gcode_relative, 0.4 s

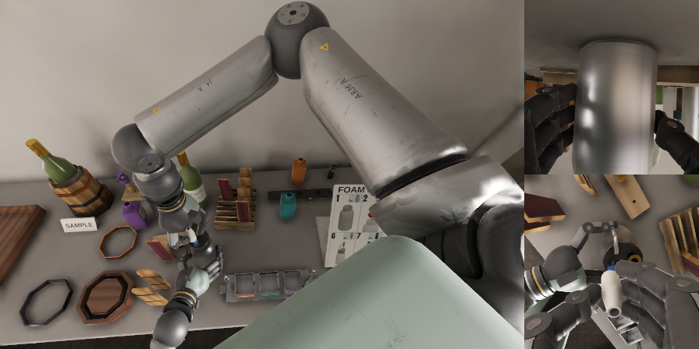R 440 -6 240, 1 -1 -100, 62 -78 1, 17, tips 0 -18 144, 23 13 146, 0 16 147, -23 14 146. L 448 -17 66, 73 -56 -40, 61 79 1, 67, tips 0 45 145, 23 -39 146, 0 -39 146, -23 -37 146. Base. Head -30 50. Camera 121 -38 788, 55 -32 -77, -50 -87 0

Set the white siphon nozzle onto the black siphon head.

T1 G91 G1 X0.2 Y-1.5 Z-1.0 A0.0 B0.0 C0.0 S1.8
T2 G91 G1 X0.0 Y0.0 Z0.0 A0.0 B0.0 C0.0 S51.9
